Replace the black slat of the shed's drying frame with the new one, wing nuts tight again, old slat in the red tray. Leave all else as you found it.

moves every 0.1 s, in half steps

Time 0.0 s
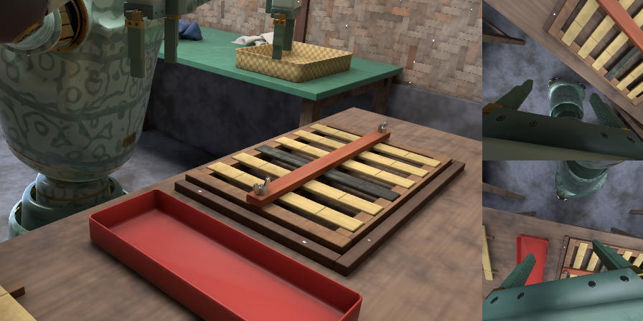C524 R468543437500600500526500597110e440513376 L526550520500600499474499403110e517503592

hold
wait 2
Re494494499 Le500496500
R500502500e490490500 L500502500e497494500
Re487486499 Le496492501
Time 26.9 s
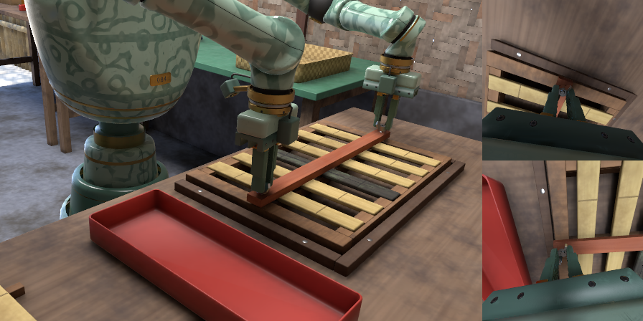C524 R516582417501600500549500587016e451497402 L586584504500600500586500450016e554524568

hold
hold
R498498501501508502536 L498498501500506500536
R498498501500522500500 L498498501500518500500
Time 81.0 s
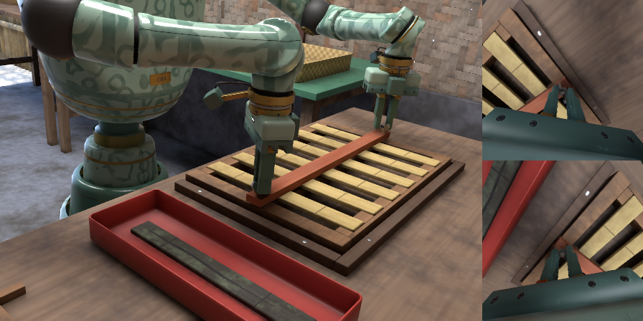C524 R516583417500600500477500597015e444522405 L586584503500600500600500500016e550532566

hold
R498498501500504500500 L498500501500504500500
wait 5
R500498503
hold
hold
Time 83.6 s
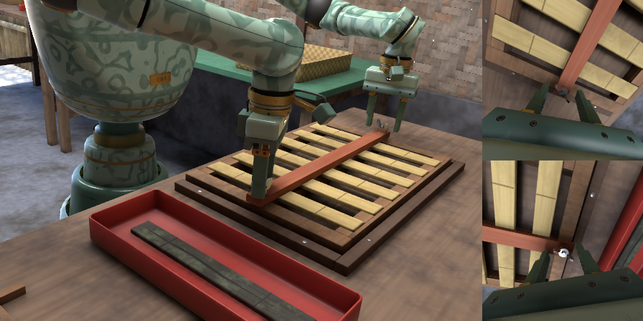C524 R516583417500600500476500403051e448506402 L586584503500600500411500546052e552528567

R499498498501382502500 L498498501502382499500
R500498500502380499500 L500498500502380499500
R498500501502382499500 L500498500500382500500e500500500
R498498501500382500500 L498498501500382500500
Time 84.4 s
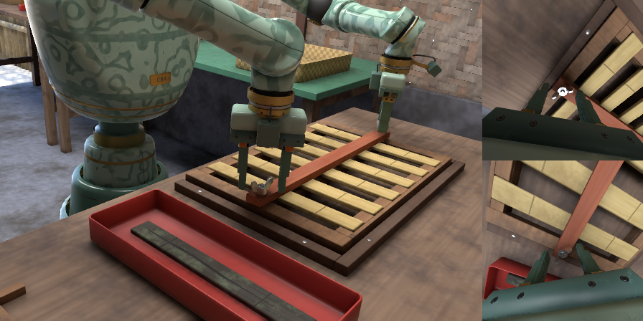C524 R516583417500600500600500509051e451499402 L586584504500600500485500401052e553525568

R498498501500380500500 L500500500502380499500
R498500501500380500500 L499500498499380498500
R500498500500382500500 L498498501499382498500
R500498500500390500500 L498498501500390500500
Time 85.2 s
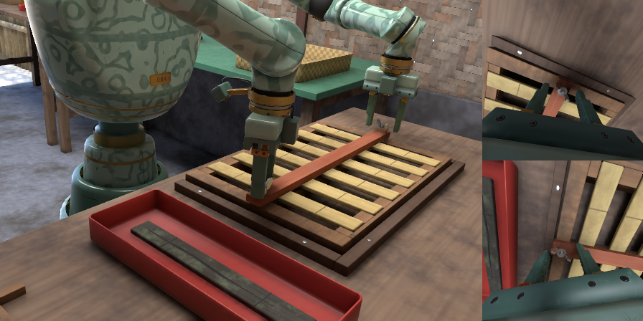C524 R516583417500600500526500597051e453496403 L586584503500600500587500452052e554523568

R498498501500502500460 L498498501500502500460
R498498501500504500460 L498500501500504500460
R500498500500514500460 L498500501500514500460
R500498500500530500500 L500498500500528500480
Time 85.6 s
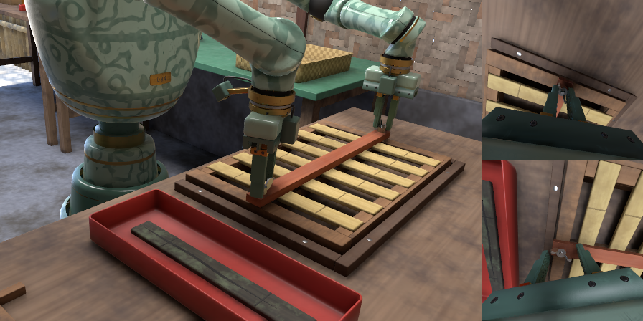C524 R516582417500600500531500595040e453496403 L586584504500600500585500447016e554523568

R500500500499564498460e495512496 L500498500500554500500
R500500503499598498500 L497498500500578500500
R500500503500616500500 L497500500500588500500
R500500503500618500500 L497500500498588501500
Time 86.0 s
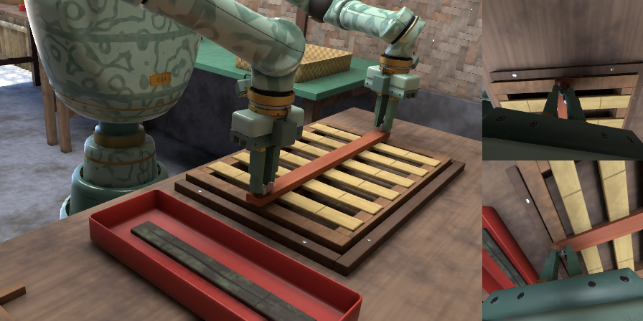C524 R516583417500600500582500558016e451498402 L586584504500600500548500412016e554524568

R501500504500620500500 L497500500498590501500
R501500504500620500500 L497498500498590501500
R501500504499620498500 L499498498498590501500
R500500503499618498500 L499500498500590500500
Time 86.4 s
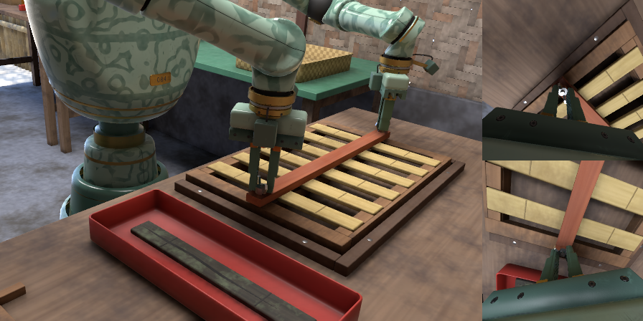C524 R516583417499600499596501472016e450501402 L586584504500600500482500402016e553525568

R500500503500618497500 L497500500500590500500
R501500504500620497500 L497500500500590500500
R501500504499620498500 L497500500498590501500
R500500503500618500500 L497500500500590503500
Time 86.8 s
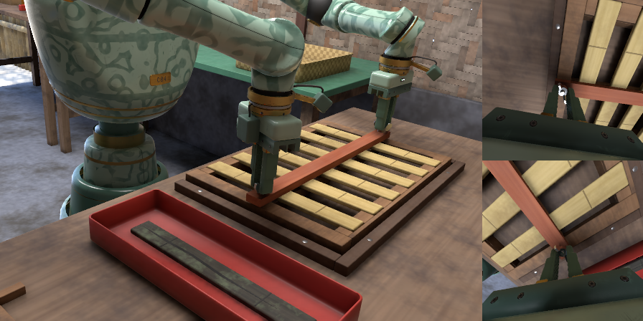C524 R516583417500600500549500413016e449504402 L586584504501600500430500428016e553526568

R500500503500620500500 L497500500501590502500
R501500502499620498500 L497500500500590500500
R501500502499620498500 L497500500498590501500
R501500502499618498500 L497500500498588501500
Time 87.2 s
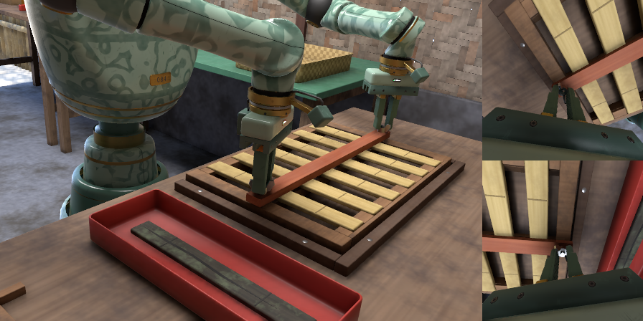C524 R516583417500600500452500412016e448508402 L586584504500600500400500497016e552527567

R501500502499618498500 L497500500498588501500e495512496
R501500502499618498500 L497500500500590500500
R501500502499618498500 L497500500500590500500
R501500502499618498500 L497500500501590502500
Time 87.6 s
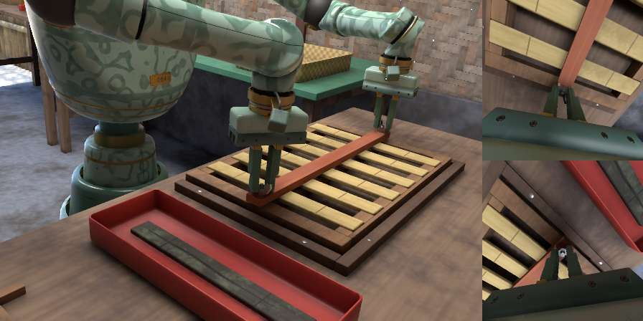C524 R516583417500600500405499470015e447512402 L586584504501600500415501552016e551529567

R501500502500620497500 L497500500500592503500
R501500502500620497500 L497500500498590501500
R501500502500622497500 L497500500500590500500
R501500502499620498500 L497500500500590500500
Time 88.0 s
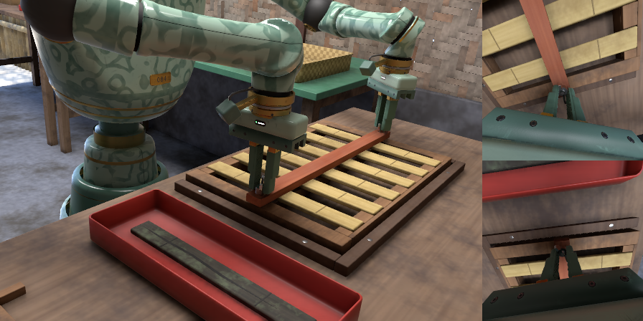C524 R516583417500600500417500555015e445517403 L586584504500600500466500594016e551529567

R501500502499620498500 L497500500498590501500
R501500502499612498500 L497500500500584503500
R501500502499570498500 L497500500500554500500
R501500502500526500500 L499500498500520500500
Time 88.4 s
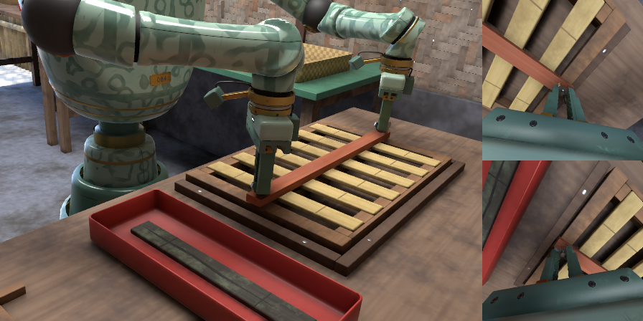C524 R516583417500600500486500599015e444522404 L586584504500600500530500596016e551530567

hold
hold
R501500502500500497540 L497500500500500500540
R501500502500500497540 L497500500500500500540
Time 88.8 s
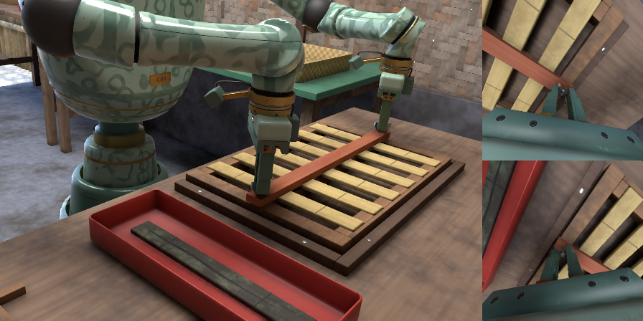C524 R516583417500600500488500599021e444522404 L586584503500600500531500595033e551530566

R498500501500500500540 L500500500500500500536
R498498501500500500518
R500498500500500500500
L498498501
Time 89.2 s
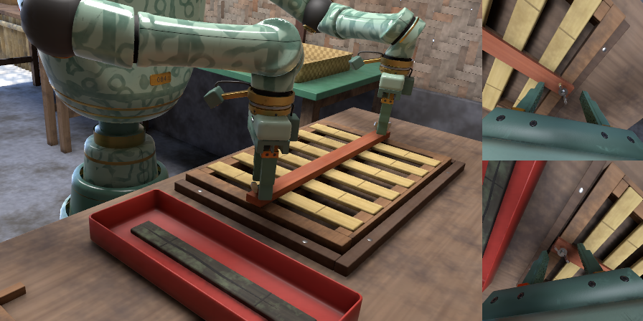C524 R516583417500600500488500599067e444522404 L586585503500600500531500595069e551530566

hold
hold
R498496501 L498496501
R498480501 L500480500
